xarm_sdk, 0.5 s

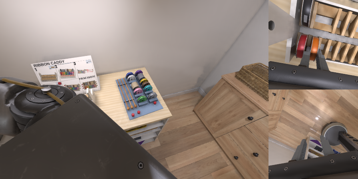R 446 -414 314, 0 0 -100, -98 -18 0, 40. L 16 672 81, 8 11 -99, 82 -57 0, 18. Base. Head 40 50. Camera 109 50 707, 49 41 -77, 64 -77 0
right.set_servo_cartesian([445.7, -414.1, 313.9, -180.0, -0.2, -79.4])
right.set_gripper_position(310)
left.set_servo_cartesian([16.1, 672.1, 81.0, -179.9, -7.9, 55.6])
left.set_gripper_position(136)
base.move(0.0, 0.0, 0.0)
head.move(39.9, 50.0)

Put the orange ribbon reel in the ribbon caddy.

right.set_servo_cartesian([446.1, -414.2, 313.6, -180.0, -0.2, -79.4])
left.set_servo_cartesian([16.5, 672.2, 81.2, -179.8, -8.0, 55.5])
left.set_gripper_position(252)
head.move(39.8, 50.0)
